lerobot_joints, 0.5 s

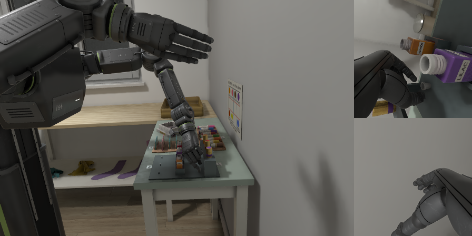R joints 61 71 -33 134 -132 72 -32, 522 -241 434, 72 66 -20, 60 -74 -29, 81, tips 13 -10 103, 18 89 104, 3 90 105, -11 90 102, -24 88 86. L joints 99 16 -143 89 51 9 2, 540 7 30, 49 -13 -86, 26 96 0, 12, tips 13 -22 104, 13 -57 105, 5 -37 62, -9 -34 56, -18 -32 50. Torso joints 709. Base. Camera 508 -695 398, -4 96 -27, 100 3 -6
{"right_j1.pos": 60.9, "right_j2.pos": 70.7, "right_j3.pos": -33.0, "right_j4.pos": 133.7, "right_j5.pos": -131.9, "right_j6.pos": 72.2, "right_j7.pos": -32.1, "right_grip.pos": 100, "right_thumb_x.pos": 12.5, "right_thumb_y.pos": -10.4, "right_thumb_z.pos": 103.3, "right_index_x.pos": 17.8, "right_index_y.pos": 89.0, "right_index_z.pos": 104.3, "right_middle_x.pos": 3.3, "right_middle_y.pos": 89.6, "right_middle_z.pos": 105.3, "right_ring_x.pos": -10.6, "right_ring_y.pos": 89.9, "right_ring_z.pos": 102.2, "right_little_x.pos": -23.6, "right_little_y.pos": 87.9, "right_little_z.pos": 85.8, "left_j1.pos": 99.1, "left_j2.pos": 16.2, "left_j3.pos": -143.1, "left_j4.pos": 88.6, "left_j5.pos": 50.8, "left_j6.pos": 9.2, "left_j7.pos": 2.5, "left_grip.pos": 15, "left_thumb_x.pos": 12.6, "left_thumb_y.pos": -21.8, "left_thumb_z.pos": 104.2, "left_index_x.pos": 12.8, "left_index_y.pos": -56.5, "left_index_z.pos": 105.4, "left_middle_x.pos": 5.2, "left_middle_y.pos": -36.9, "left_middle_z.pos": 62.5, "left_ring_x.pos": -8.5, "left_ring_y.pos": -33.7, "left_ring_z.pos": 55.7, "left_little_x.pos": -17.8, "left_little_y.pos": -32.4, "left_little_z.pos": 50.4, "t1.pos": 708.7, "forward.pos": 0.0, "left.pos": 0.0, "turn_left.pos": 0.0}

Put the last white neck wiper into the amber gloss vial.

{"right_j1.pos": 60.9, "right_j2.pos": 70.7, "right_j3.pos": -33.0, "right_j4.pos": 133.8, "right_j5.pos": -131.9, "right_j6.pos": 72.1, "right_j7.pos": -32.1, "right_grip.pos": 100, "right_thumb_x.pos": 12.5, "right_thumb_y.pos": -10.3, "right_thumb_z.pos": 103.3, "right_index_x.pos": 17.8, "right_index_y.pos": 89.0, "right_index_z.pos": 104.3, "right_middle_x.pos": 3.3, "right_middle_y.pos": 89.6, "right_middle_z.pos": 105.3, "right_ring_x.pos": -10.6, "right_ring_y.pos": 89.9, "right_ring_z.pos": 102.2, "right_little_x.pos": -23.6, "right_little_y.pos": 87.8, "right_little_z.pos": 85.8, "left_j1.pos": 96.1, "left_j2.pos": 16.5, "left_j3.pos": -141.6, "left_j4.pos": 86.9, "left_j5.pos": 50.1, "left_j6.pos": 8.4, "left_j7.pos": 0.9, "left_grip.pos": 16, "left_thumb_x.pos": 12.6, "left_thumb_y.pos": -22.0, "left_thumb_z.pos": 104.1, "left_index_x.pos": 12.9, "left_index_y.pos": -56.6, "left_index_z.pos": 105.1, "left_middle_x.pos": 5.0, "left_middle_y.pos": -36.5, "left_middle_z.pos": 63.0, "left_ring_x.pos": -8.6, "left_ring_y.pos": -33.9, "left_ring_z.pos": 55.5, "left_little_x.pos": -17.6, "left_little_y.pos": -32.3, "left_little_z.pos": 50.5, "t1.pos": 708.8, "forward.pos": -0.1, "left.pos": 0.1, "turn_left.pos": 0.0}
